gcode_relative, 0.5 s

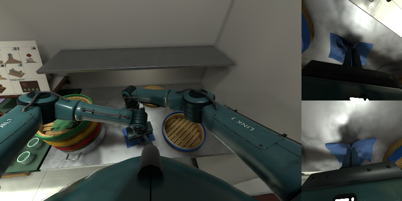R 464 83 57, -13 -6 -99, 32 -95 1, 3. L 377 55 59, 16 5 -99, -33 95 0, 4. Base. Head 0 46. Camera 110 0 609, 70 0 -72, 0 -100 0

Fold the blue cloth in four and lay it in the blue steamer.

T1 G91 G1 X-1.3 Y-3.3 Z23.6 A0.5 B0.1 C-2.7 S0.0
T2 G91 G1 X-2.1 Y-0.2 Z22.7 A0.0 B0.2 C-2.9 S5.8
